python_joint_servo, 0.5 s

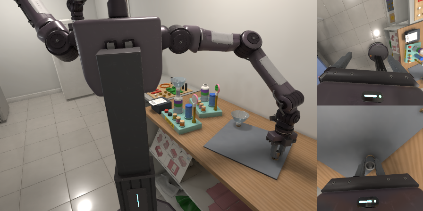R joints 5 85 -137 66 43 14 107, -99 -661 38, 0 1 -100, -1 -100 -1, 27. L joints -30 146 44 94 -84 46 133, 483 251 506, 0 0 -100, 0 -100 0, 110. Torso joints 898. Base. Camera -730 -56 662, 89 -9 -44, -12 -99 -5
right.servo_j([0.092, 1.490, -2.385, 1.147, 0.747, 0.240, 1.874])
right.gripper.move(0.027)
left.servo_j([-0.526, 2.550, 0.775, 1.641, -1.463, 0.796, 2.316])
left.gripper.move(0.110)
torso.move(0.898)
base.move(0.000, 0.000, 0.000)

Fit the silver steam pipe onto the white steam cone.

right.servo_j([0.065, 1.791, -2.051, 1.398, 0.437, 0.381, 1.643])
right.gripper.move(0.000)
left.servo_j([-0.523, 2.558, 0.773, 1.630, -1.471, 0.805, 2.306])
torso.move(0.894)
